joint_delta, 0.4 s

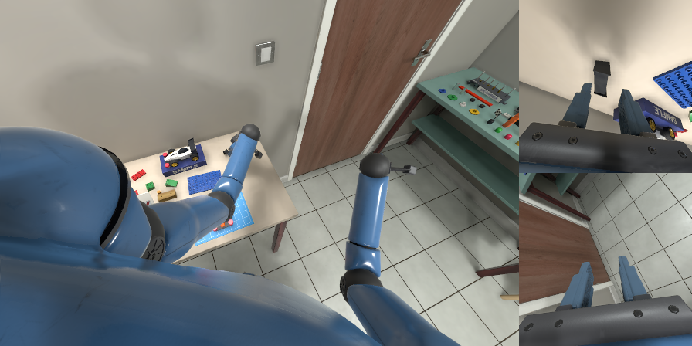R joints -11 19 98 -24 -82 -104, 661 -196 209, 61 -30 -73, -77 -44 -46, 39. L joints 8 26 69 -27 -84 67, 614 395 75, 12 48 -87, -97 26 0, 41. Torso joints 724. Base. Camera 95 29 837, 50 23 -83, 41 -91 0

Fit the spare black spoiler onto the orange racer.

R500500501500500500500 L511550389470549566500 B500500500
